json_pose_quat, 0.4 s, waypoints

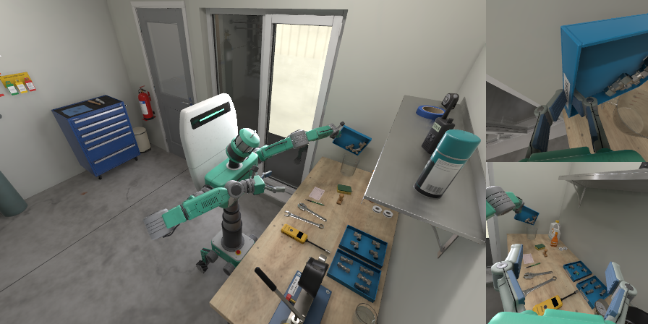R 403 -122 1355, 56 83 -7, 83 -55 6, 116. L 430 822 1192, 5 85 -53, 99 -12 -10, 4. Base. Camera 743 -861 2036, -48 66 -58, 81 59 0
{"right": {"position": [0.403, -0.122, 1.355], "rotation": [0.301, -0.635, -0.364, -0.611], "gripper": 0.116}, "left": {"position": [0.430, 0.822, 1.192], "rotation": [0.355, -0.670, -0.560, -0.333], "gripper": 0.004}, "base": [0.000, 0.000, 0.000]}

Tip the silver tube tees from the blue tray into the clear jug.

{"right": {"position": [0.403, -0.123, 1.355]}, "left": {"position": [0.433, 0.797, 1.191], "rotation": [0.430, -0.629, -0.522, -0.384], "gripper": 0.000}}
